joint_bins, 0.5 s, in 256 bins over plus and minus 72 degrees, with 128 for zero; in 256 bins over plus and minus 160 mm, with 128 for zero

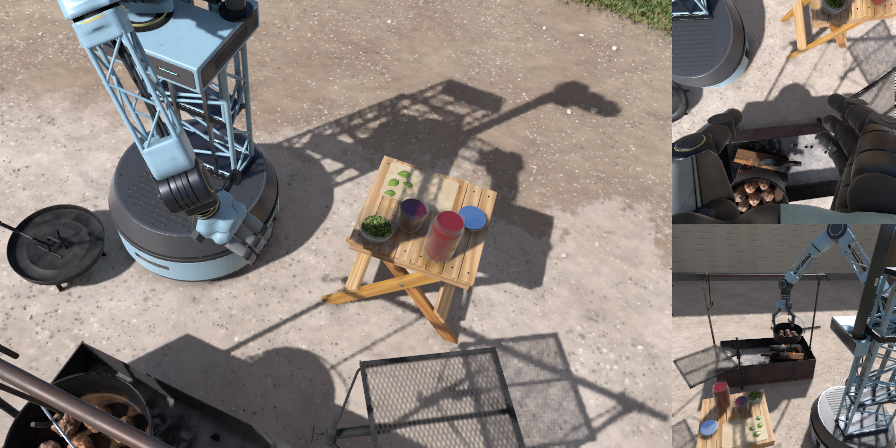R joints -26 43 23 106 2 43 -40, 442 471 844, -32 10 -94, 13 99 6, 111, tips 0 -69 176, 30 65 178, 0 65 178, -30 65 178. Torso joints 475. Camera 1015 889 1937, -53 -17 -83, -41 91 7

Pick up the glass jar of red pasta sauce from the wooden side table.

125 148 137 118 139 126 131 167 128 131 128 128 126 128 128 126 128 128 126 128 128
